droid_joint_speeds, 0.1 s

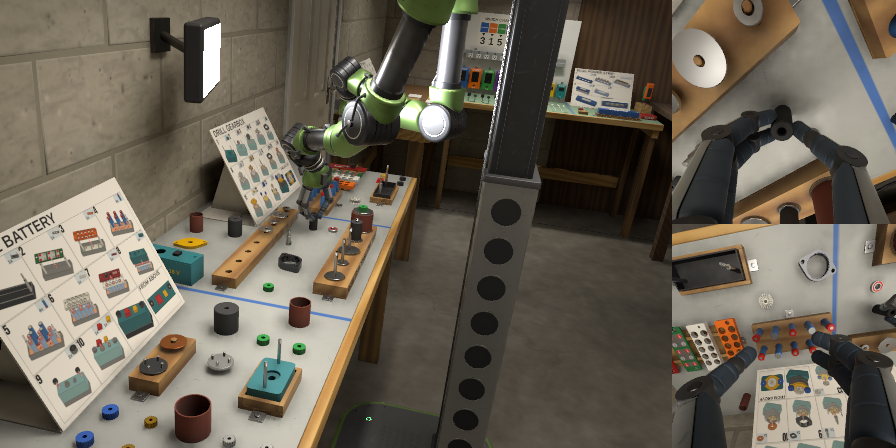R joints 24 -9 119 -37 -92 -119, 364 -421 209, 0 0 -100, 5 100 0, 60, tips 0 -39 145, 12 38 147, -12 38 147. L joints -44 20 56 41 -78 82, 384 -171 46, 0 0 -100, -67 -74 0, 14, tips 0 16 145, 12 -16 147, -12 -15 147. Torso joints 836. Base. Camera -20 1389 648, 20 -91 -36, -97 -24 8

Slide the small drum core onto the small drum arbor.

[0.00, 0.00, 0.00, 0.00, 0.00, 0.00, 0.52, 0.000, 0.000, 0.000, 0.000, 0.000, 0.000, 0.000, 0.000, 0.000, 0.00, -0.05, 0.19, -0.02, -0.10, 0.09, 1.00, 0.000, 0.000, 0.000, 0.000, 0.000, 0.000, 0.000, 0.000, 0.000, 0.000, 0.000, 0.000, 0.00]
